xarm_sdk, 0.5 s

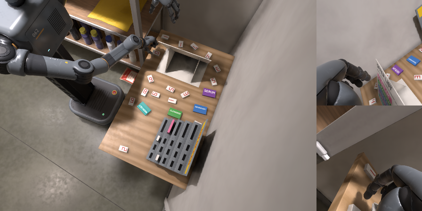R 489 315 45, 41 4 -91, 13 99 10, 26, tips 17 17 124, 26 75 125, 6 44 75, -13 40 66. L 572 258 431, 0 0 -100, -100 0 0, 96, tips 17 13 122, 29 -106 123, 6 -107 125, -18 -107 121. Base. Camera 803 -372 1145, -12 29 -95, 93 38 0
right.set_servo_cartesian([489.3, 314.7, 45.3, 173.5, 23.5, 169.9])
right.set_gripper_position(230)
right.move_thumb(16.7, 17.0, 123.8)
right.move_index(26.1, 75.2, 125.0)
right.move_middle(5.6, 43.9, 74.9)
right.move_ring(-13.1, 40.2, 66.5)
left.set_servo_cartesian([571.6, 258.1, 430.9, -180.0, 0.0, -90.0])
left.set_gripper_position(850)
left.move_thumb(16.8, 12.6, 122.0)
left.move_index(29.1, -106.0, 123.5)
left.move_middle(5.6, -106.9, 124.6)
left.move_ring(-18.0, -107.0, 121.0)
base.move(0.0, 0.0, 0.0)

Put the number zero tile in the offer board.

right.set_servo_cartesian([495.5, 313.9, 17.4, 173.4, 23.5, 169.9])
right.set_gripper_position(207)
right.move_thumb(16.7, 20.0, 123.8)
right.move_index(26.1, 72.2, 125.0)
right.move_middle(5.6, 43.9, 75.0)
right.move_ring(-13.6, 40.1, 66.3)
left.set_servo_cartesian([571.3, 258.2, 431.0, -180.0, 0.0, -89.9])
